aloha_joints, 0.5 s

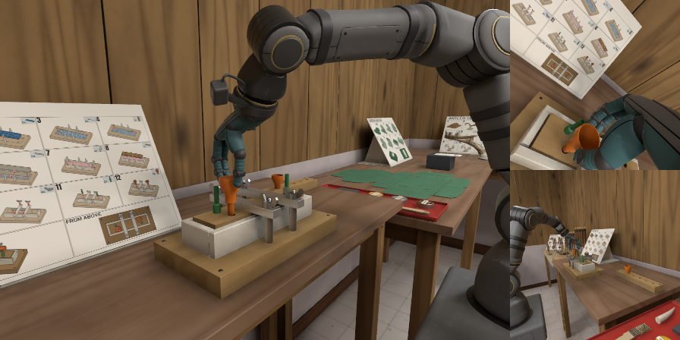R joints -3 18 56 86 -52 75 81, 432 283 140, 0 1 -100, 96 -26 0, 29, tips 13 17 104, 20 59 106, 6 59 105. Torso joints 416. Base. Camera 90 598 238, 66 -72 -18, -74 -67 -1
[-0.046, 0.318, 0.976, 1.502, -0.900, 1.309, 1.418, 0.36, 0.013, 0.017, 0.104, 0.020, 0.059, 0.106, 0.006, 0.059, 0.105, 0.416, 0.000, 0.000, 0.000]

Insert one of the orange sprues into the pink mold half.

[-0.045, 0.319, 0.968, 1.542, -0.908, 1.277, 1.446, 0.18, 0.013, 0.026, 0.103, 0.020, 0.054, 0.104, 0.006, 0.056, 0.104, 0.416, 0.000, 0.000, 0.000]
